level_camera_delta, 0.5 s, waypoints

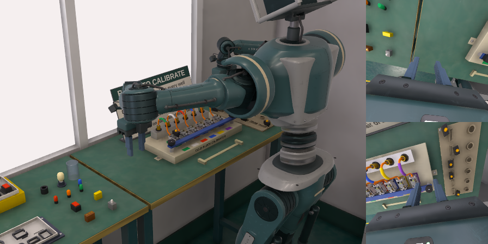R 170 707 1818, -1 100 0, 70 0 71, 32. L -157 723 1349, 0 100 0, 69 0 73, 40. Base. Camera 849, 0 42 91, 100 0 0

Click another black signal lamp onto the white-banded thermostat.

R558556567500500500500 L500500500500501500501 B500500500
